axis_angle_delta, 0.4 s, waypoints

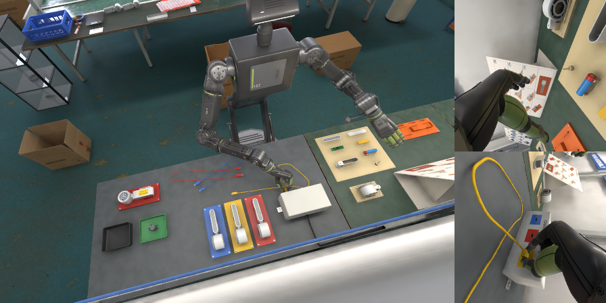R 549 -28 54, 72 -1 -69, 7 100 7, 2, tips 16 35 124, 17 60 125, 7 45 63, -10 43 56, -22 42 51. L 450 494 164, 6 73 -68, -100 9 1, 96, tips 15 12 123, 21 -106 124, 4 -106 125, -13 -107 122, -28 -104 102. Base. Camera 821 -311 1043, -49 5 -87, 23 97 -7

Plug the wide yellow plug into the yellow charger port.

right position: 0.0 0.0 0.4; rotation: -0.68 -0.59 -0.44 0.2; gripper: 0.8; thumb: 0.0 -0.5 0.0; index: -0.1 0.5 0.0; middle: 0.0 0.0 0.0; ring: 0.0 0.1 0.1; little: 0.0 0.0 0.0
left position: 0.1 0.0 -0.1; rotation: 0.10 -1.00 0.02 0.5
base: 0.0 0.0 0.0
